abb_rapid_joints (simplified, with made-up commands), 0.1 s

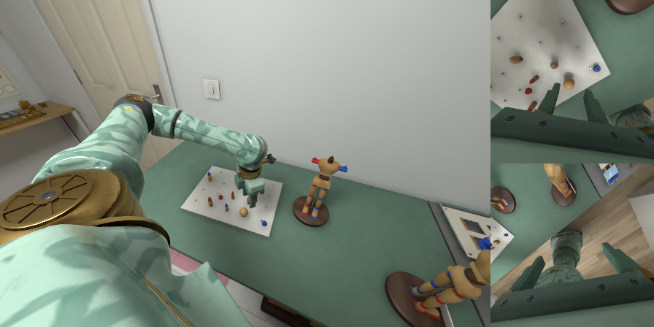R joints 129 42 -90 115 -102 123 -147, 379 -161 403, 0 1 -100, 0 -100 -1, 110. L joints 96 71 -108 119 105 -87 57, 393 336 110, 0 0 -100, -33 -94 0, 46. Torso joints 321. Base. Head 48 40. Camera 129 64 586, 51 57 -64, 74 -67 0
T_ROB_R: MoveAbsJ [129.0,42.1,-89.7,114.7,-101.9,122.6,-147.2], v10, fine, tool0;
T_ROB_R: g_MoveTo 110.0;
T_ROB_L: MoveAbsJ [95.8,71.0,-107.9,119.4,105.1,-87.4,56.5], v10, fine, tool0;
T_ROB_L: g_MoveTo 45.7;
Set_torso [320.6];
Set_base [0.0,0.0,0.0];
Set_head [48.0,40.1];

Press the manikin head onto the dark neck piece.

T_ROB_R: MoveAbsJ [129.0,42.1,-89.8,114.7,-101.9,122.6,-147.3], v10, fine, tool0;
T_ROB_L: MoveAbsJ [91.6,73.3,-109.0,120.1,99.5,-83.3,53.6], v300, fine, tool0;
Set_base [0.1,0.1,0.0];
